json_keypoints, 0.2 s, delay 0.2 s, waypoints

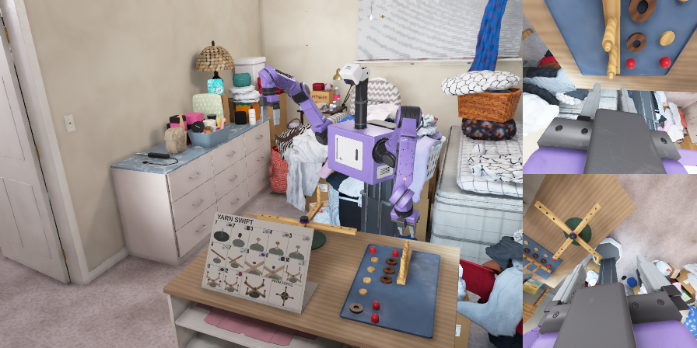R 498 -133 1338, 0 0 -100, 0 -100 0, 94. L 282 514 953, -41 -15 -90, 33 -94 0, 34. Base. Camera 1498 1486 1770, -47 -81 -34, -85 52 -6
{"right": {"points": [497.7, -132.6, 1457.7, 497.7, -75.6, 1337.7, 497.6, -189.6, 1337.7]}, "left": {"points": [331.0, 531.5, 1060.9, 290.8, 488.6, 952.9, 272.9, 539.4, 952.8]}, "base": [0.0, 0.0, 0.000]}

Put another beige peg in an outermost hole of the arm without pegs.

{"right": {"points": [497.5, -132.4, 1457.7, 497.6, -75.3, 1337.7, 497.5, -189.3, 1337.7]}, "left": {"points": [330.5, 531.3, 1046.2, 290.8, 488.6, 937.9, 272.9, 539.4, 937.9]}}
